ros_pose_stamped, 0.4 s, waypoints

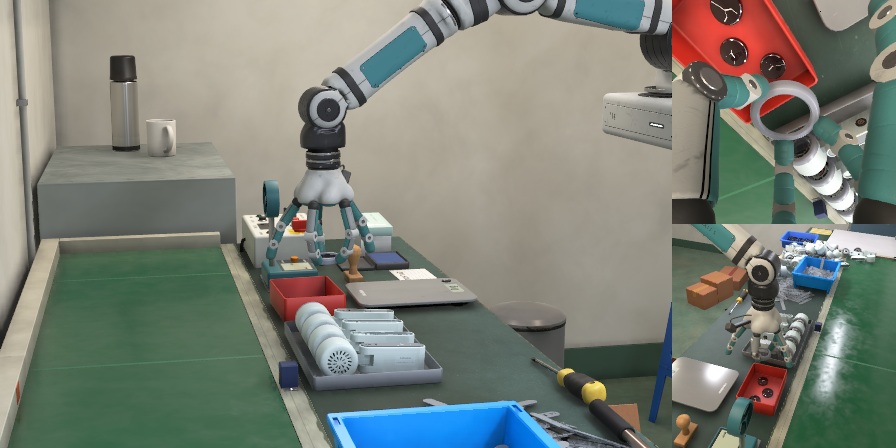R 750 79 116, -1 0 -100, -7 100 0, 50, tips 0 -32 146, 89 -29 145, 20 27 147, -19 27 147, -89 -29 145. Camera 1074 1955 526, -18 -97 -19, -98 18 -1
pose: {position: {x: 0.7499, y: 0.0790, z: 0.1164}, orientation: {x: 0.033, y: -0.999, z: 0.000, w: 0.004}}
gripper: {position: 0.0498}
thumb: {thumb_x: 0.0000, thumb_y: -0.0320, thumb_z: 0.1463}
index: {index_x: 0.0891, index_y: -0.0292, index_z: 0.1454}
middle: {middle_x: 0.0196, middle_y: 0.0273, middle_z: 0.1465}
ring: {ring_x: -0.0194, ring_y: 0.0268, ring_z: 0.1467}
little: {little_x: -0.0890, little_y: -0.0291, little_z: 0.1455}

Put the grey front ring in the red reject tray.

pose: {position: {x: 0.7844, y: 0.0385, z: 0.0824}, orientation: {x: 0.098, y: -0.995, z: 0.002, w: -0.001}}
gripper: {position: 0.0350}
thumb: {thumb_x: 0.0000, thumb_y: -0.0211, thumb_z: 0.1421}
index: {index_x: 0.0889, index_y: -0.0292, index_z: 0.1455}
middle: {middle_x: 0.0133, middle_y: 0.0188, middle_z: 0.1430}
ring: {ring_x: -0.0128, ring_y: 0.0174, ring_z: 0.1431}
little: {little_x: -0.0889, little_y: -0.0292, little_z: 0.1455}
